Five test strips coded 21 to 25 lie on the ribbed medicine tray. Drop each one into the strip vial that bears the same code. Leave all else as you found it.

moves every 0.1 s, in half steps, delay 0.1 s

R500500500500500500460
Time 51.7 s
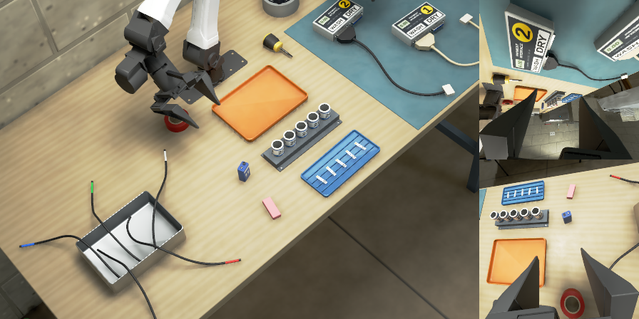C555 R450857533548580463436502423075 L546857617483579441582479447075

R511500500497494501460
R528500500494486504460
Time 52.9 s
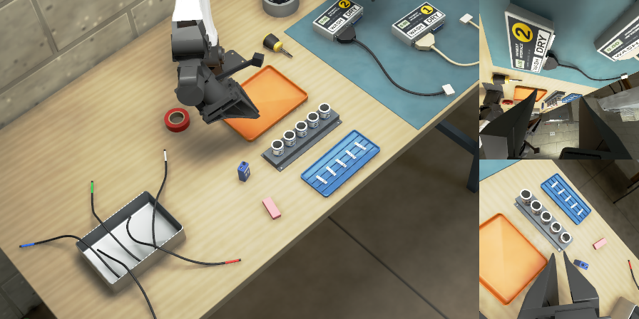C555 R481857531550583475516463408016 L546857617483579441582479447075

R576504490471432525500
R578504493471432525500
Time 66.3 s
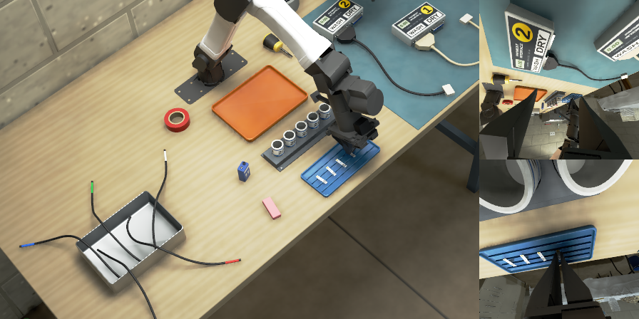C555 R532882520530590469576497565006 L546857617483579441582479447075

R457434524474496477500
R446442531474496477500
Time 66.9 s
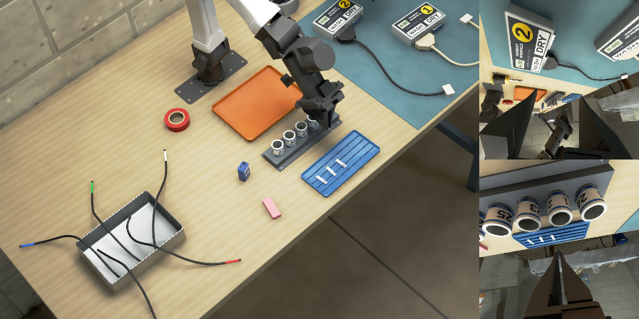C555 R518867528548573452573497569006 L546857617483579441582479447075

R446498531474496477500
R461510524474496477500
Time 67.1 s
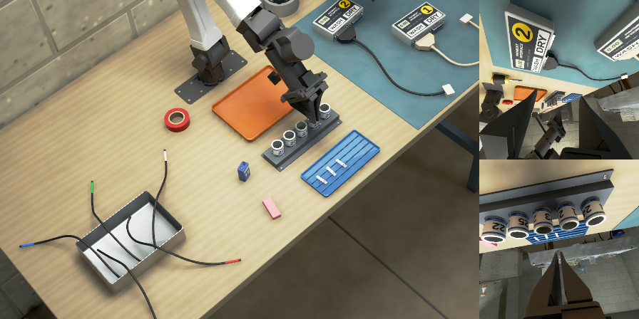C555 R512865531553566447572497569006 L546857617483579441582479447075

R476512512480496484500
R487510506485496488500
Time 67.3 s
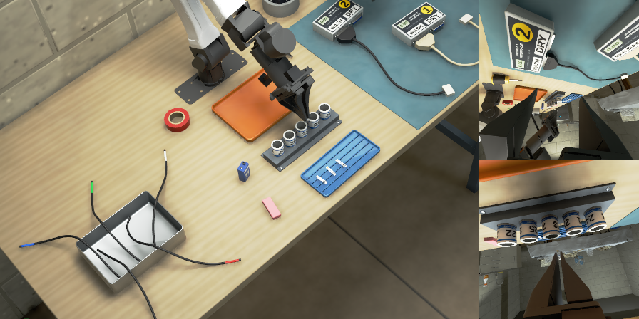C555 R508866533558558443571498570006 L546857617483579441582479447075

R496506500
R498504499495500496500
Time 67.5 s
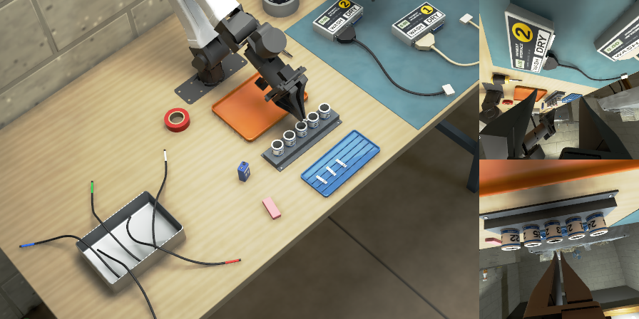C555 R506867534561552441570499571006 L546857617483579441582479447075

hold
hold
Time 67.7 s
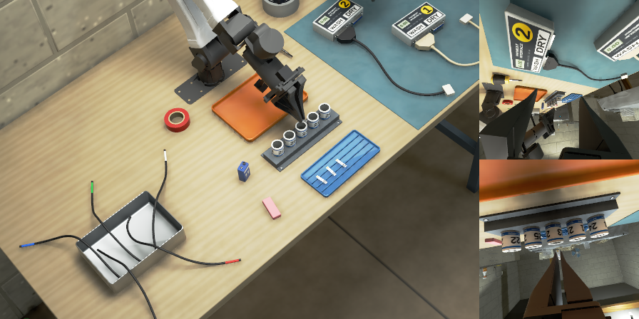C555 R506867534562551440570499571006 L546857617483579441582479447075

hold
R499506497
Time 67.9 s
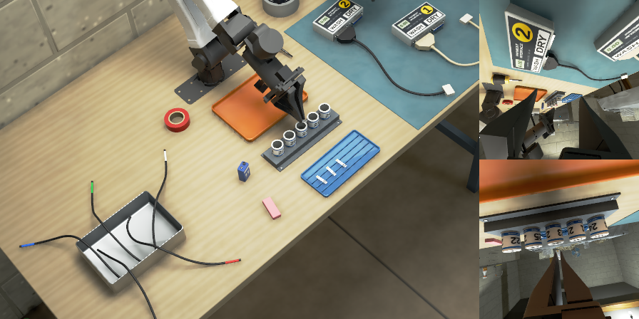C555 R506868534562551440570499571006 L546857617483579441582479447075

R498512495
R499516497
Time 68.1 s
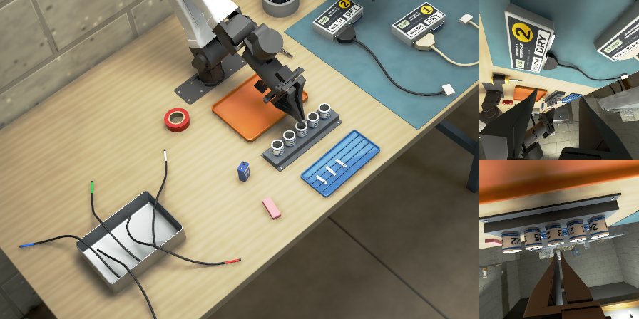C555 R505868534562551440570499571006 L546857617483579441582479447075

R501514498498498499510
hold
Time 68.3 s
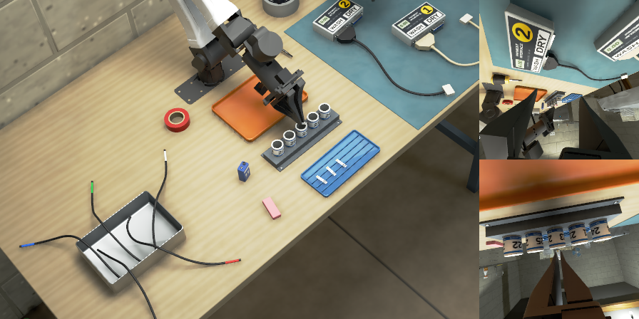C555 R505870534562550440570499571006 L546857617483579441582479447075

hold
hold
